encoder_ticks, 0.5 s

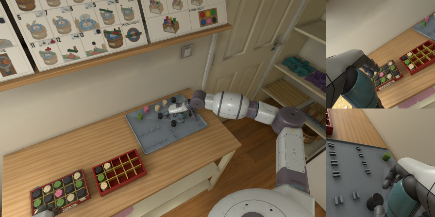R joints 130 54 -100 96 96 -45 -4, 825 -208 50, 3 3 -100, 71 70 4, 27, tips 24 25 133, 25 91 135, 8 54 92. L joints 98 115 -28 133 108 -76 30, 425 450 331, 0 -1 -100, -100 -1 0, 119, tips 21 14 152, 30 -130 154, 6 -130 154. Torso joints 324. Base. Camera 199 222 1024, 58 -32 -75, -47 -88 1
3532,2663,908,3145,3136,1535,2000,27,24,25,133,25,91,135,8,54,92,3163,3354,1734,3556,3275,1181,2386,119,21,14,152,30,-130,154,6,-130,154,324,0,0,2048

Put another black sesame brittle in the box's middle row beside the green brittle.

3513,2662,907,3144,3123,1550,2001,16,24,31,133,26,81,135,8,54,92,3164,3355,1733,3556,3276,1181,2386,119,21,14,152,30,-130,154,6,-130,154,324,0,0,2048
